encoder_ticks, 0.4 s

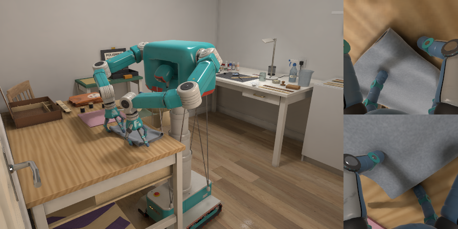R joints 71 26 -79 83 82 -81 73, 429 -65 816, -13 1 -99, 99 -4 -13, 61, tips 0 -38 123, 96 0 108, 0 37 123, -96 0 109. L joints 63 37 -71 91 -102 86 61, 430 149 817, -14 0 -99, 99 -6 -14, 61, tips 0 37 123, 94 0 110, 0 -37 123, -94 0 110. Torso joints 453. Base. Camera 1067 1123 1383, -62 -70 -35, -74 67 -2
2861,2342,1147,2993,2982,1131,2878,61,0,-38,123,96,0,108,0,37,123,-96,0,109,2766,2472,1238,3083,892,3025,2739,61,0,37,123,94,0,110,0,-37,123,-94,0,110,453,0,0,2048

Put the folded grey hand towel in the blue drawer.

2878,2347,1136,2995,3000,1137,2879,63,0,-38,123,96,0,108,0,39,124,-96,0,109,2774,2476,1243,3088,898,3033,2742,63,0,38,124,97,0,108,0,-38,123,-97,0,107,451,0,0,2048
